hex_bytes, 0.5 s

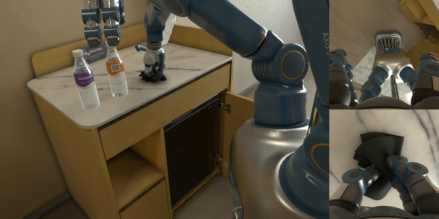R -80 426 1035, -12 98 16, 57 -7 82, 3, tips 0 -13 115, 17 11 116, -16 15 119. L -101 98 477, 0 100 0, 3 0 100, 115, tips 0 72 116, 15 -71 117, -15 -71 117. Camera 1247, -4 51 86, 100 8 0

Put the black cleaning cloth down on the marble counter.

8008008008008008009C68006938327FF95E83380095A830800800800800800800000800800800800800800800800800
